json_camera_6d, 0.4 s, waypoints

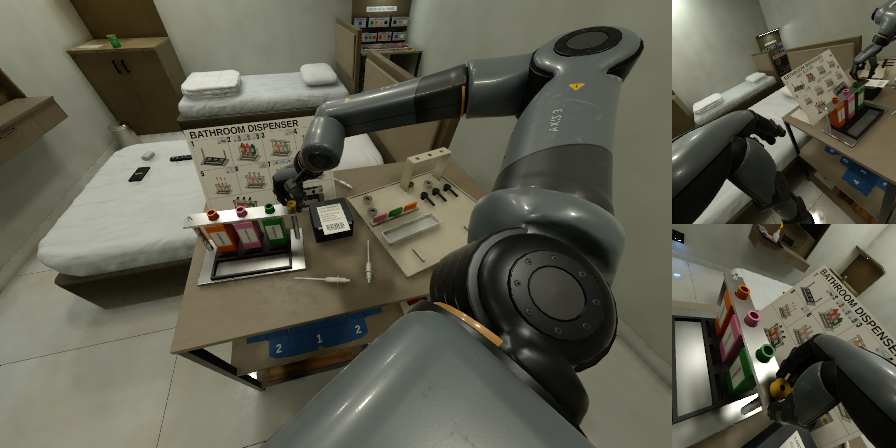R -116 -55 594, -1 67 74, -78 -47 42, 31, tips 17 23 124, 26 70 125, 6 70 124, -13 41 67. L -629 63 293, 34 59 74, -15 81 -57, 96, tips 17 13 122, 29 -106 123, 6 -107 125, -18 -107 121. Base. Head -38 48. Camera 564, 0 -67 -74
{"right": {"position": [-0.116, -0.055, 0.594], "rotation": [-0.631, 0.573, -0.524, -0.776, -0.471, 0.419], "gripper": 0.031, "thumb": [0.017, 0.023, 0.124], "index": [0.026, 0.070, 0.125], "middle": [0.006, 0.070, 0.124], "ring": [-0.013, 0.041, 0.067]}, "left": {"position": [-0.629, 0.063, 0.293], "rotation": [0.930, -0.081, -0.358, -0.150, 0.806, -0.573], "gripper": 0.096, "thumb": [0.017, 0.013, 0.122], "index": [0.029, -0.106, 0.123], "middle": [0.006, -0.107, 0.125], "ring": [-0.018, -0.107, 0.121]}, "base": [0.000, 0.000, 0.000], "head": [-0.662, 0.837]}

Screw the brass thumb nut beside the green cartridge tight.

{"right": {"position": [-0.117, -0.054, 0.594], "rotation": [-0.652, 0.562, -0.509, -0.758, -0.484, 0.437], "gripper": 0.019, "thumb": [0.017, 0.031, 0.124], "index": [0.025, 0.068, 0.125], "middle": [0.006, 0.063, 0.125], "ring": [-0.013, 0.041, 0.067]}, "left": {"position": [-0.629, 0.063, 0.293], "rotation": [0.930, -0.081, -0.358, -0.150, 0.806, -0.573], "gripper": 0.096, "thumb": [0.017, 0.013, 0.122], "index": [0.029, -0.106, 0.123], "middle": [0.006, -0.107, 0.125], "ring": [-0.018, -0.107, 0.121]}, "base": [0.000, 0.000, 0.000], "head": [-0.662, 0.837]}
